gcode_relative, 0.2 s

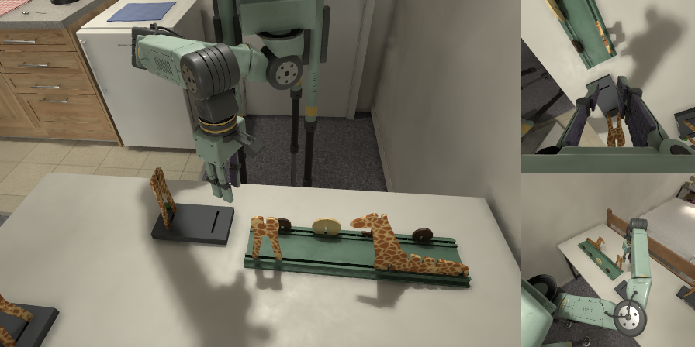R 656 -178 238, 0 0 -100, 76 -65 0, 30. Base. Camera 1120 -151 704, -72 6 -69, 13 99 -5

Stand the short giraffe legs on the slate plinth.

G91 G1 X15.3 Y23.0 Z-3.9 A-0.1 B0.2 C8.1 S30.0
